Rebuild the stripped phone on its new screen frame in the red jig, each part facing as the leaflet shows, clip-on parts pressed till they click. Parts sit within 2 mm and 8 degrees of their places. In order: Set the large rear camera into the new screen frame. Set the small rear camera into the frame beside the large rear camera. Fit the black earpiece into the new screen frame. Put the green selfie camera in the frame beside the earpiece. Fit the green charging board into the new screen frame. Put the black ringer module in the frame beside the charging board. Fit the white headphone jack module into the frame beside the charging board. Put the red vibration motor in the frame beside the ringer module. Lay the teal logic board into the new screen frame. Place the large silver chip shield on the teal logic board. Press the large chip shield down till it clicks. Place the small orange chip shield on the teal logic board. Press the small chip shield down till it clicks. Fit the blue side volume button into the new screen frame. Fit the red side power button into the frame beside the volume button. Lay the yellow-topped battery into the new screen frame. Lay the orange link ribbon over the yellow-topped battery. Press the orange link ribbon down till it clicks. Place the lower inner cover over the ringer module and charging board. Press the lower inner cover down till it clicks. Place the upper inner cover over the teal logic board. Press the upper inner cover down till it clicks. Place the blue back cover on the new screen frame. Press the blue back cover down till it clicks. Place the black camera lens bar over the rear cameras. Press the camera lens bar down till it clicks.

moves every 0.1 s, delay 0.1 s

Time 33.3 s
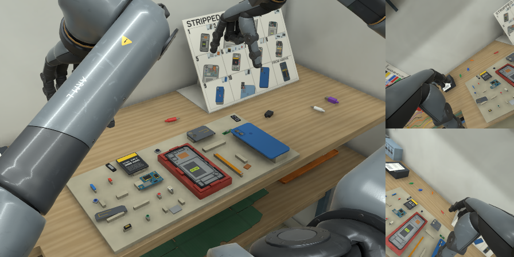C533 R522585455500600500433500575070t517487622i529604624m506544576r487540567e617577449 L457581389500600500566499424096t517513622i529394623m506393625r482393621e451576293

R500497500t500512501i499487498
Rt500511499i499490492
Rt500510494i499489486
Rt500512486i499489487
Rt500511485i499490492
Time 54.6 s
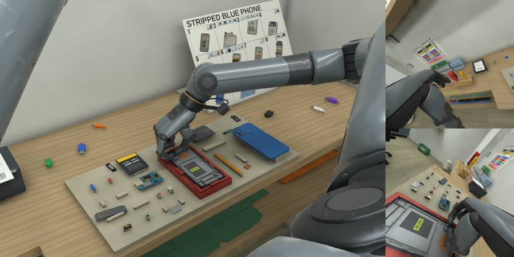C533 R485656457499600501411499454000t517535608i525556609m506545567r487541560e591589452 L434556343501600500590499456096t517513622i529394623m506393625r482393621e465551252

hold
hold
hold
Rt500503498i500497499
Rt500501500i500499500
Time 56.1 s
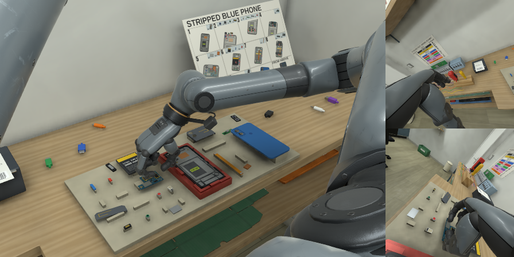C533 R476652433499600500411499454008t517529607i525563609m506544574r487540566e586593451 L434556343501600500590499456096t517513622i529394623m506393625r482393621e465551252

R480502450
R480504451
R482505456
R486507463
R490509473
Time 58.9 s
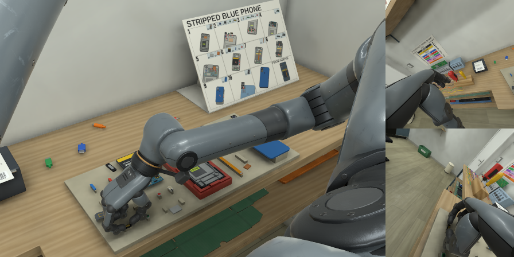C533 R463660401499600500411499454003t518531607i525558609m506544572r487540564e569609438 L434556343501600500590499456096t517513622i529394623m506393625r482393621e465551252

R503489506m500500497
R506486516m500500497r500501498
R511486528
R516488538
R519491546
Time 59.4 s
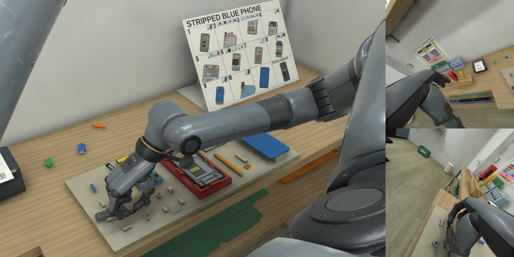C533 R466654408499600500411499454003t517531607i525558609m506544568r487541560e573605443 L434556343501600500590499456096t517513622i529394623m506393625r482393621e465551252

R519494549
R520496550
R520497550
R520499550
R520500550
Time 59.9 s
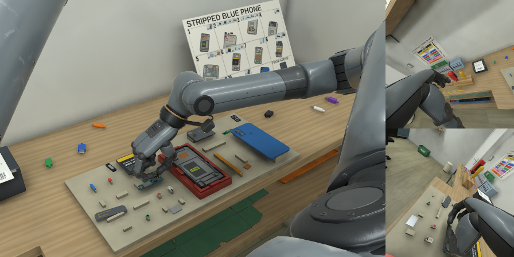C533 R476651434499600500411499454003t517531607i525558609m506544568r487541560e586593451 L434556343501600500590499456096t517513622i529394623m506393625r482393621e465551252

R520501550
R519503546
R517505541
R513506532
R509508523
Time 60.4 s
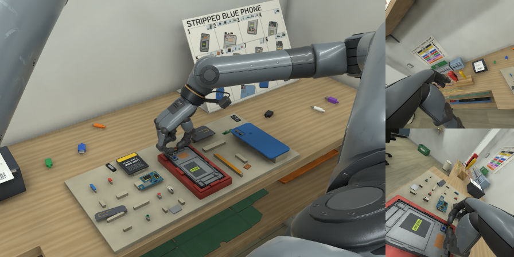C533 R487652460498600500411499454003t517531607i525558609m506544568r487541560e592585454 L434556343501600500590499456096t517513622i529394623m506393625r482393621e465551252

R505508513
R502507505
R500505500
R500502499
hold
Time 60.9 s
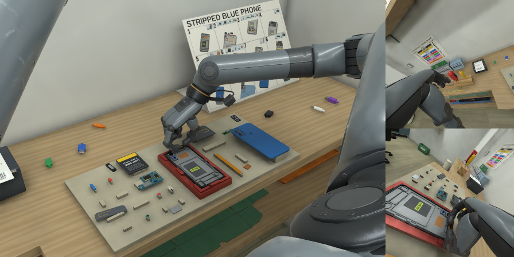C533 R489656466499600500411499454003t517531607i525558609m506544568r487541560e592586453 L434556343501600500590499456096t517513622i529394623m506393625r482393621e465551252

hold
R500501500500499500500
R500502500500498500500
R500503500
R500504500500499500500
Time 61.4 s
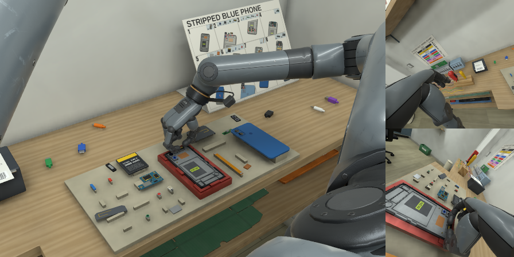C533 R489657466499600501412499453003t517531607i525558609m506544568r487541560e591587453 L434556343501600500590499456096t517513622i529394623m506393625r482393621e465551252

hold
hold
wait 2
R499501501
R499501500
R500501499
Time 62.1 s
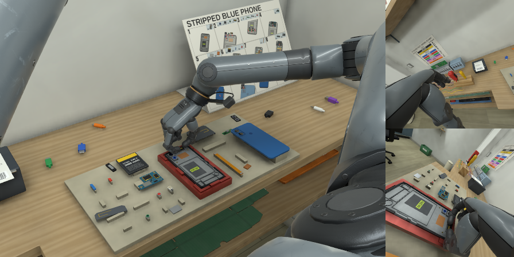C533 R489657467499600501412499452003t517531607i525558609m506544568r487541560e591587453 L434556343501600500590499456096t517513622i529394623m506393625r482393621e465551252

R501501499
R502501500
R502501501
R500501501
hold
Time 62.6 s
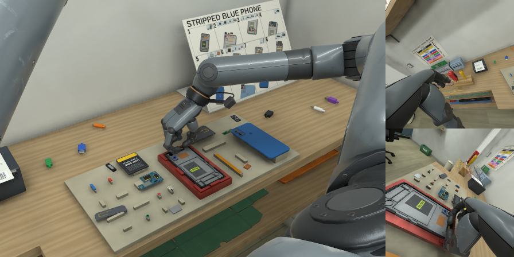C533 R490657466498600500412499452003t517531607i525558609m506544568r487541560e591587453 L434556343501600500590499456096t517513622i529394623m506393625r482393621e465551252

hold
R500501500
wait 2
R500500500t501502499i500499499
R500499500t500499500i500501500
R500497500
R499494499500501500500t500498500i500502500
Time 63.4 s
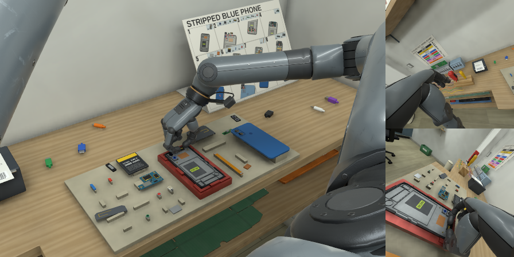C533 R490657466499600500412499452003t517531607i525558609m506544568r487541560e591587453 L434556343501600500590499456096t517513622i529394623m506393625r482393621e465551252

R498492492500507500500t500499500i500504500m500500503r500499502
R496492483500514500500m500500505r500499504
R494494472500522499500m500500505r500499505
R491495464500528500500t500501500m500500504r500500504
R489496457500531500500
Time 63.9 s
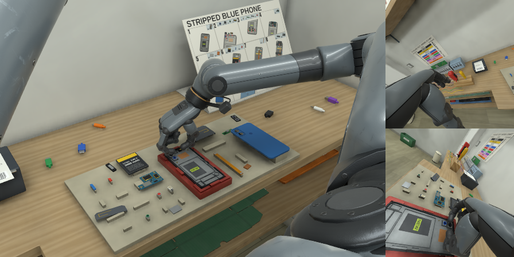C533 R487654458500600500403501476006t517530607i525562609m506544573r487540565e595585453 L434556343501600500590499456096t517513622i529394623m506393625r482393621e465551252

R488497454500534500500
R487499453501536501500r500500501
R486500452501539501500
R486501450501540500500
R486502449501540500500
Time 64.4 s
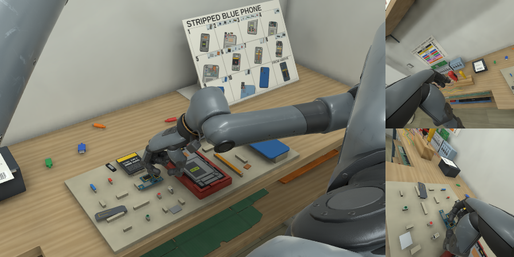C533 R481653433500600499409501542005t517531607i525562609m506544574r487540567e594607438 L434556343501600500590499456096t517513622i529394623m506393625r482393621e465551252

R488504452501537500500
R489506457501533499500
R492508467500525499500
R495510477500517499500
R498509487500509499500
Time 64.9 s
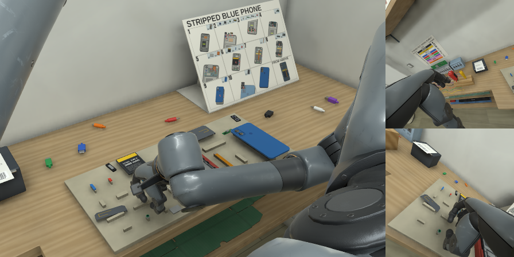C533 R475656411500600499449501586005t517531607i525562609m506544574r487540567e575624414 L433556343501600500590499456096t517513622i529394623m506393625r482393621e465551252

R499507495
R500505499
R500502500500500500500
hold
hold
R501503500i500499500
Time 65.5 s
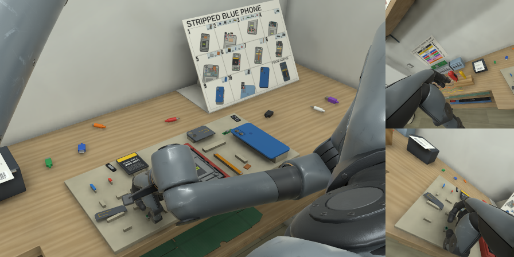C533 R475659409501600499453501588005t517531607i525562609m506544574r487540567e572625410 L434556343501600500590499456096t517513622i529394623m506393625r482393621e465551252

R501505501t501502499i500498499m500500499r500500499
R500505501t500502500i500498500m500500501r500501500
R500504500t500501500i500499500m500501500r500500499
Rt500502499i500498499m500500498r500500498
Rt500499500i500499500m500500501r500499500
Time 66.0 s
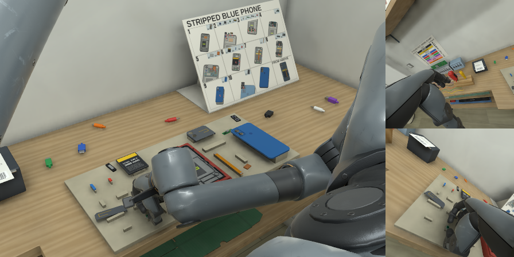C533 R475661409501600499453501588003t517532607i525560609m506544575r487541566e573626410 L434556343501600500590499456096t517513622i529394623m506393625r482393621e465551252

Rt500501500i500498500m500500499r500500499
Rt500500501i500500501m500500501r500500502
Rt500502500i500499500r500500501
Rt500504500i500496500m500500501
Rt500504500
Rt500504500i500496500
Rt500503500i500496500
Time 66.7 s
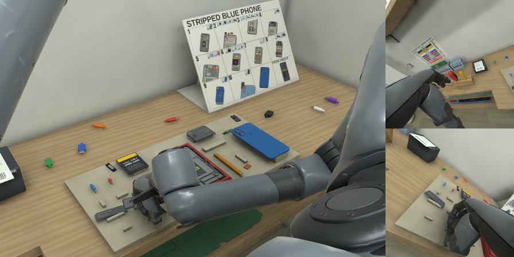C533 R475661409501600499453501588000t517536607i525556609m506544575r487540566e573626410 L434556343501600500590499456096t517513622i529394623m506393625r482393621e465551252

Rt500499500i500500501
Rt500501499i500498499m500500499r500500499
Rt501502498i500498498m500500497r500500497
Rt501503498i500497498
R500498500m500500497r500500497
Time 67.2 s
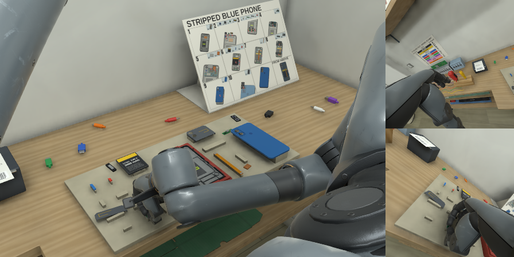C533 R475661409501600499453501588000t517537607i525554609m506544573r487540565e573626410 L434556343501600500590499456096t517513622i529394623m506393625r482393621e465551252

R500495501t500503499m500500497r500500497
R501491504m500500497
R502487510m500500497r500501498
R505486522e505496512
R508487533e510494517
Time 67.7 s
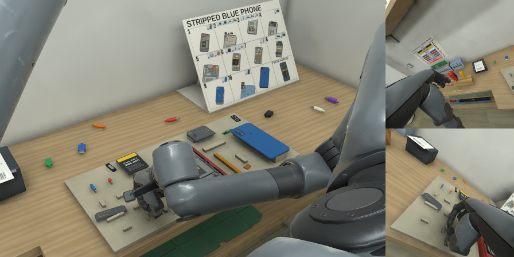C533 R475657411501600499453501588000t517536607i525554609m506544569r487540561e573625411 L434556343501600500590499456096t517513622i529394623m506393625r482393621e465551252

R510490543e514493518
R511492549500501500500e516492519
R512494550e516491519
R512497550
R511499551
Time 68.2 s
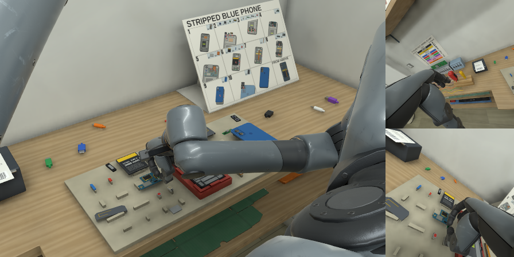C533 R481652434501600499454501589000t517536607i525554609m506544568r487541560e581621421 L434556343501600500590499456096t517513622i529394623m506393625r482393621e465551252

R511500550
R511503545
R509505539
R506506528e507493509
R504507518
